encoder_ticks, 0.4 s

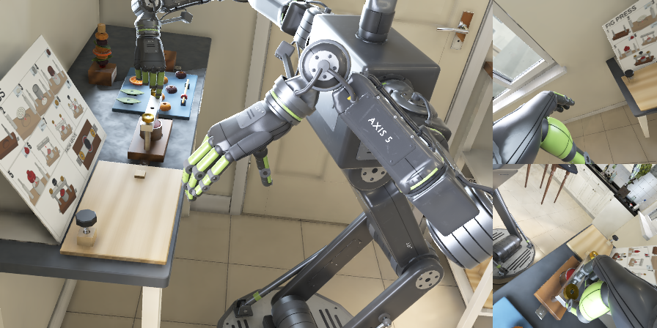R joints 104 71 -111 95 -51 71 106, 418 -323 119, -3 -2 -100, 3 100 -2, 12, tips 11 27 124, 18 64 125, 7 45 63, -10 43 56, -22 42 51. L joints 100 79 -61 116 87 -94 36, 407 357 325, 0 0 -100, -100 0 0, 96, tips 15 12 123, 21 -106 124, 4 -106 125, -13 -107 122, -28 -104 102. Torso joints 434. Base. Camera 613 987 806, -28 -78 -56, -96 26 13
3236,2861,784,3124,1467,2858,3251,12,11,27,124,18,64,125,7,45,63,-10,43,56,-22,42,51,3182,2949,1356,3371,3034,979,2456,96,15,12,123,21,-106,124,4,-106,125,-13,-107,122,-28,-104,102,434,0,0,2048

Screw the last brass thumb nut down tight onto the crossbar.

3234,2859,785,3120,1469,2864,3242,26,13,15,124,17,76,126,7,44,67,-10,42,58,-22,41,52,3182,2950,1357,3371,3034,979,2456,96,15,12,123,21,-106,124,4,-106,125,-13,-107,122,-28,-104,102,434,0,0,2048
